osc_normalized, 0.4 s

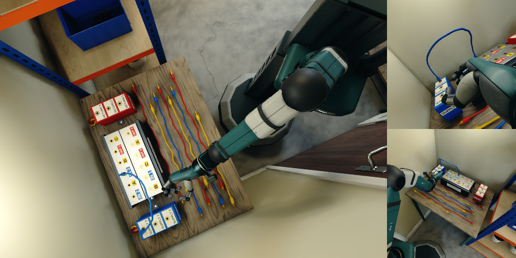R 690 -272 176, 92 20 -34, 21 -98 0, 12, tips 17 28 106, 17 66 108, 6 44 74. Base. Camera 522 -269 1032, -11 -6 -99, -42 91 -1

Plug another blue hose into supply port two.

[-0.076, 0.175, -0.069, -0.206, 0.334, 0.173, 0.75, 0.000, 0.000, 0.000, 0.000, 0.000, 0.000, 0.000, 0.000, 0.000, 0.000, 0.000, 0.000]
